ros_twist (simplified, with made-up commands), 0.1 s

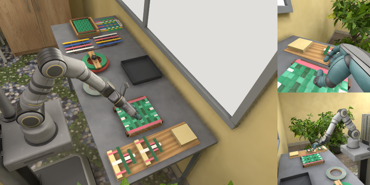R 527 -96 95, 65 -1 -76, 0 -100 2, 14, tips 14 21 90, 14 59 91, 5 36 62. Base. Camera 192 -639 945, 34 59 -73, 90 -44 7

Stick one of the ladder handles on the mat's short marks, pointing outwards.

twist: {linear: {x: -0.045, y: -0.228, z: -0.033}, angular: {x: 0.02, y: -0.03, z: 0.00}}
gripper: {position: 0.014}
thumb: {thumb_x: 0.000, thumb_y: 0.000, thumb_z: 0.000}
index: {index_x: 0.000, index_y: 0.000, index_z: 0.000}
middle: {middle_x: 0.000, middle_y: 0.000, middle_z: 0.000}
cmd_vel: {linear: {x: 0.000, y: 0.000}, angular: {z: 0.00}}
